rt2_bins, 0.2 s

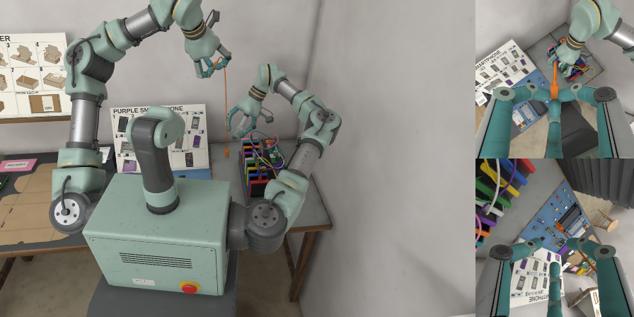R 531 -109 327, -25 43 -87, -38 78 50, 43, tips 0 -30 147, 26 14 146, -26 15 146. L 455 -49 605, 45 -21 -87, 3 -97 25, 9, tips 0 14 133, 13 -8 132, -8 -4 130. Base. Camera -389 -188 1002, 75 6 -66, 9 -100 2

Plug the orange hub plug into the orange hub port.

0 128 128 128 128 128 128 176 128 128 128 128 128 128 128 128 128 128 128 128 128 128 128 255 128 128 128 128 128 128 128 128 128 128 128 128
